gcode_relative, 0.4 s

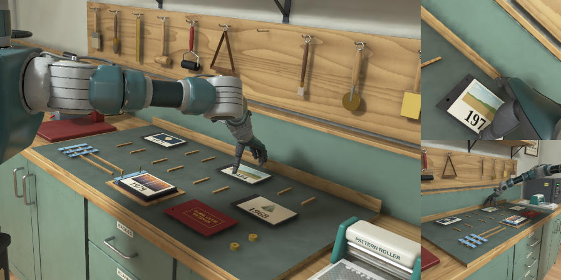R 629 -531 58, 4 3 -100, 85 -53 2, 96, tips 15 -13 123, 24 127 113, 4 127 121, -15 127 113, -28 76 109. Base. Camera -817 -535 612, 95 8 -31, 11 -99 6

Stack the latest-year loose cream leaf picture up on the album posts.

G91 G1 X-0.2 Y2.9 Z-11.0 A0.1 B0.5 C0.0 S96.0
